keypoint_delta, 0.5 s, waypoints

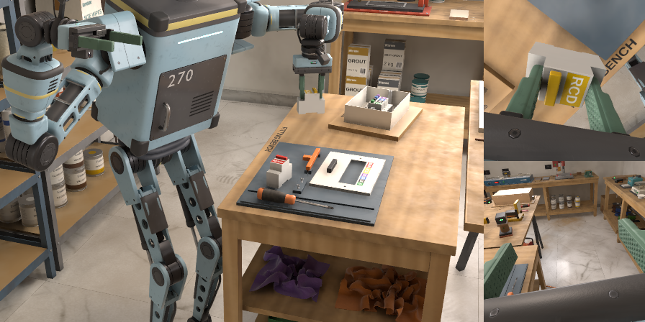R -249 345 1313, 94 7 -33, -32 -15 -93, 110. L 207 656 1872, 0 100 -1, -100 0 -8, 44. Base. Camera 1678, 0 43 90, 100 1 0

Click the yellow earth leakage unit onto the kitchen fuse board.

R500500500 L563499553523500471479501528 B500500500
